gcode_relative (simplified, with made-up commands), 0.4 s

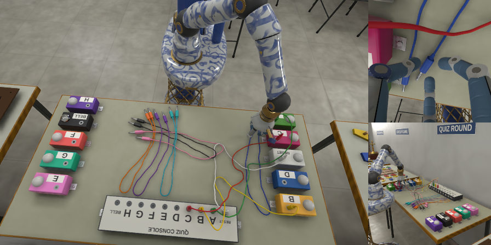R 429 337 52, -5 2 -100, -27 -96 -1, 31, tips 0 -23 147, 20 12 146, -20 11 147. Base. Camera 857 23 844, -49 -1 -87, -7 100 3

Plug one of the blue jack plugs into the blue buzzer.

G91 G1 X-2.2 Y1.9 Z-5.6 A0.0 B0.5 C-0.1 S30.5
